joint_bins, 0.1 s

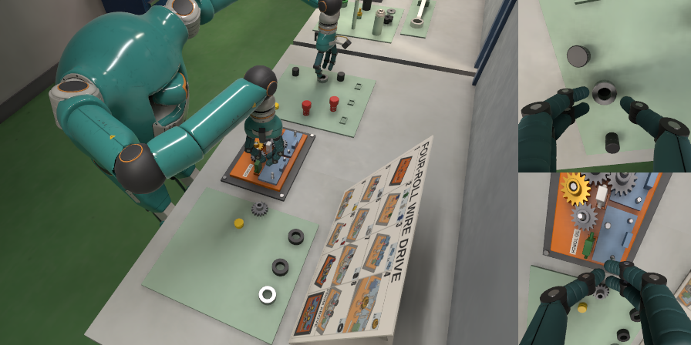R joints 108 52 -68 100 97 -95 52, 488 -90 99, 0 1 -100, 94 35 1, 0, tips 0 -8 144, 12 8 146, -12 8 146. L joints 87 91 -66 97 -82 85 -75, 488 419 45, -1 0 -100, -20 -98 0, 39, tips 0 29 145, 12 -27 146, -12 -27 146. Torso joints 424. Base. Camera 768 -661 786, -31 57 -76, 91 41 -6

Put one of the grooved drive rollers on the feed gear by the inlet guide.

122 139 129 130 127 130 133 38 128 128 128 128 128 128 128 128 128 126 127 127 127 127 126 128 82 128 128 128 128 128 128 128 128 128 128 128 128 128
